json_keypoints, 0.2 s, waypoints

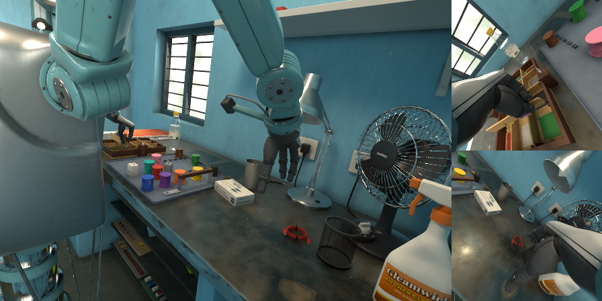R 302 -500 206, 0 0 -100, 100 0 0, 96, tips 15 -12 123, 21 106 124, 4 106 125. L 460 338 71, 2 8 -100, -100 -7 -2, 0, tips 13 -39 124, 22 -51 125, 4 -55 125. Base. Camera -135 -672 376, 79 56 -25, 60 -79 13
{"right": {"points": [302.1, -500.3, 325.8, 244.0, -500.3, 205.9, 360.0, -500.3, 205.8], "thumb": [15.0, -11.9, 123.1], "index": [21.2, 105.6, 124.3], "middle": [4.1, 106.2, 125.3]}, "left": {"points": [457.6, 328.6, 190.9, 449.8, 337.6, 71.1, 469.8, 339.1, 71.6], "thumb": [13.2, -39.1, 124.4], "index": [21.8, -51.0, 125.0], "middle": [4.4, -54.9, 124.7]}, "base": [0.0, 0.0, 0.000]}

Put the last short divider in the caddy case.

{"right": {"points": [302.1, -500.5, 326.6, 244.1, -500.6, 206.6, 360.1, -500.5, 206.5]}, "left": {"points": [457.8, 328.6, 185.9, 449.8, 337.6, 66.1, 469.7, 339.1, 66.5], "thumb": [17.3, -60.1, 115.8], "index": [20.0, -39.4, 119.7], "middle": [4.8, -48.5, 122.0]}, "base": [0.1, 0.5, 0.000]}
